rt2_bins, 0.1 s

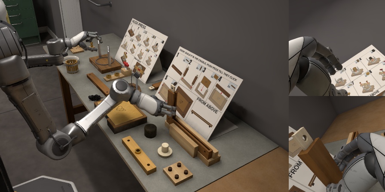R 650 -344 121, 87 -1 -50, -1 -100 -1, 33, tips 14 25 134, 26 73 135, 7 75 135, -11 46 60. L 570 266 216, 83 -12 -55, -54 8 -84, 39, tips 14 -23 134, 26 -78 135, 6 -79 135, -11 -43 71. Base. Camera 60 -1129 791, 43 73 -53, 86 -51 0

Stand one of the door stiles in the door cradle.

0 128 128 128 128 128 128 209 127 112 133 128 135 130 128 135 131 128 128 128 128 128 128 128 128 128 157 128 128 128 128 128 128 128 128 128 128 128 128 128 128 128
